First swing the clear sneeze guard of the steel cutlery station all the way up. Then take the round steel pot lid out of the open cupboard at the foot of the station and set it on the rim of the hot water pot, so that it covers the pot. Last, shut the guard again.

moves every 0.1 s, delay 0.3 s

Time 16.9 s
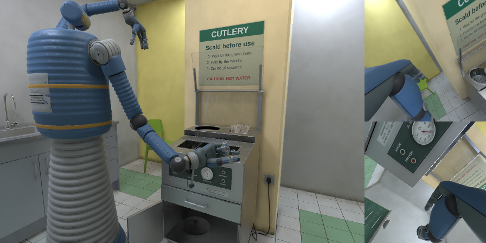C509 R569583515595485472527491596037t526531698i527619700m511570619r481565606e428546569 L407400705500600500452500412154t526517696i537333698m507332700r478331694e280350679

R499523499e501525499 L497523500e507527501
R499523500e501525500 L497524500e507527501
R499522500e501525500 L497524499e507527501
R498523500e502525500 L498524499e507527500
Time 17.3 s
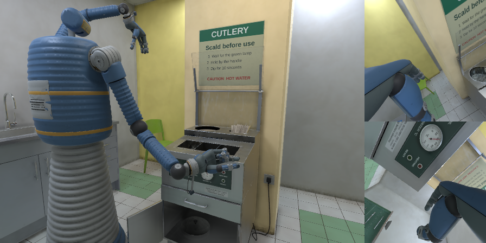C509 R569592515595485472527491596037t526531698i527619700m511570619r481565606e428556569 L407409705500600500452500413154t526517696i537333698m507332700r478331694e280359679

R498524500e502525500 L498524499e507527500
R499524500e502525500 L498525499e507527501
R499524500e502525499 L498524499e507527501
R499522499e501525500 L498523499e507527501
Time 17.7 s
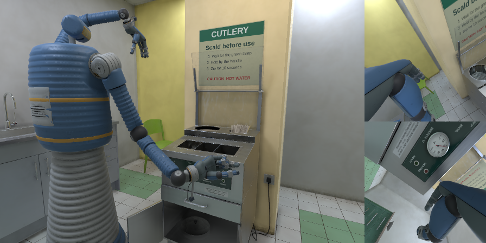C509 R569603515595485472527491596037t526531698i527619700m511570619r481565606e428567569 L407419705500600500452500412154t526517696i537333698m507332700r478331694e280371679

R499522499e501525500 L497522500e507527500
R499522499e501525500 L497523499e507527500
R499520500e501525501 L497521500e507527500
R499516500e500524502 L498517499e508525499
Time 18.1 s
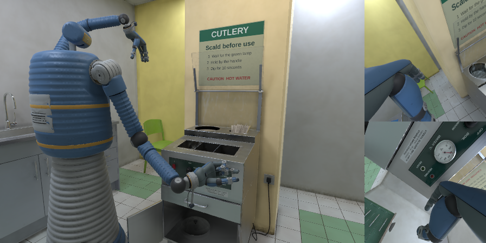C509 R569612515595485472527491596037t526531698i527619700m511570619r481565606e428576569 L407428705500600500452500412154t526517696i537333698m507332700r478331694e280380679

R499511500e500518502 L498512499e508519499
R499506500e501510501 L498506499e507511500
hold
hold
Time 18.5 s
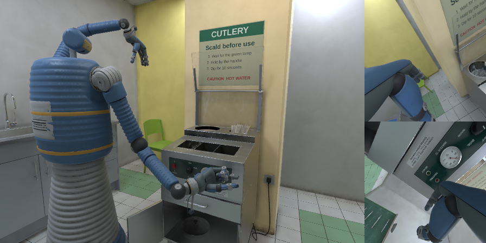C509 R569620515595485472527491596037t526531698i527619700m511570619r481565606e427585570 L407436705500600500452500412154t526517696i537333698m507332700r478331694e280388679

hold
hold
L498500500
R499501499 L498502500
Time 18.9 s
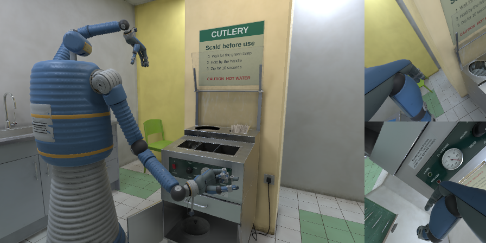C509 R569621515595485472527491596037t526531698i527619700m511570619r481565606e427586570 L406437705500600500452500412154t526517696i537333698m507332700r478331694e280389679

R499504499e501506500 L498506499e507508501
R498510499e501512500 L498511499e507514501
R498515500e501519501 L498516499e507520500
R499520500e501522500 L498520500e506524500
R499524500e502524499 L498525500e506527501
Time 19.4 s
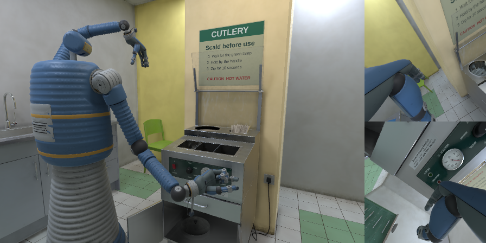C509 R569622514595485472527491596037t526531698i527619700m511570619r481565606e427588569 L407439705500600500452500412154t526517696i537333698m507332700r478331694e280391679

R499529500e503525497 L498530499e505528502
R499528500e502525498 L498529499e505528502
R499527500e502525498 L498528499e505528502
R499524499e501525499 L497525500e506527501
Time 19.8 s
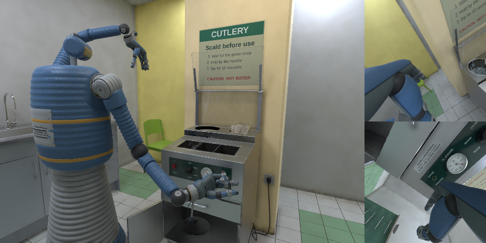C509 R569629515595485472527491596037t526531698i527619700m511570619r481565606e427594569 L407446705500600500452500412154t526517696i537333698m507332700r478331694e280397679

R499524499e501525500 L497524499e506527501
R499523499e501525500 L498524499e506527501
R499523500e501525500 L498523499e507527501
R499523500e501525500 L498524500e507527501
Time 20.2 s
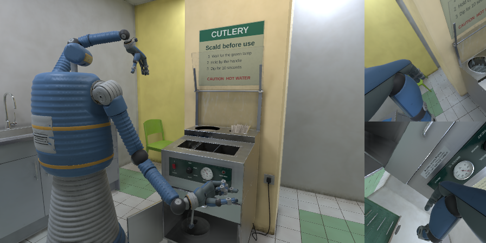C509 R569640515595485472527491596037t526531698i527619700m511570619r481565606e428603569 L407457705500600500452500413154t526517696i537333698m507332700r478331694e280407679

R499522500e501525501 L498523500e507527500
R499523500e501525500 L498524499e506527500
R499524500e501525500 L498525499e506527501
R499524500e501525499 L498524499e506527501
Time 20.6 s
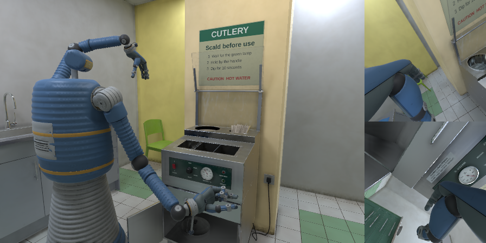C509 R569650515595485472527491596037t526531698i527619700m511570619r481565606e428615569 L407467705500600500452500413154t526517696i537333698m507332700r478331694e280418679

R499524500e501525499 L498524500e506527501
R499523499e501525499 L498524500e506527501
R499523500e501525500 L498524500e506527501
R499523499e501525500 L498524499e506527500
